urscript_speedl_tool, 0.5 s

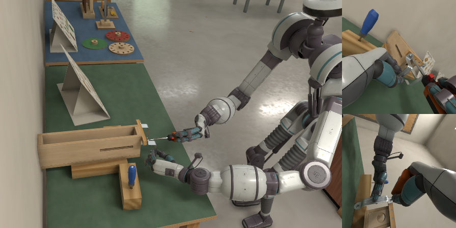R 146 915 1064, -91 17 -37, 24 -51 -83, 36, tips 26 30 154, 30 87 155, 5 85 154. L 59 992 1024, -33 25 91, 94 2 33, 2, tips 22 -47 153, 30 -69 155, 6 -69 154. Base. Camera 1888, 8 60 80, 99 -13 0

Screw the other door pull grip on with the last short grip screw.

speedl(in_tool([-0.001, -0.001, 0.004, 0.01, 0.01, 0.00]), a=5) # right
rq_move(211) # right
set_thumb([0.000, 0.000, 0.000]) # right
set_index([0.000, 0.000, 0.000]) # right
set_middle([0.000, 0.000, 0.000]) # right
speedl(in_tool([-0.001, 0.001, 0.000, 0.00, 0.00, 0.00]), a=5) # left
rq_move(255) # left
set_thumb([0.000, 0.000, 0.000]) # left
set_index([0.000, 0.000, 0.000]) # left
set_middle([0.000, 0.000, 0.000]) # left
set_base([0.000, 0.000, 0.000])
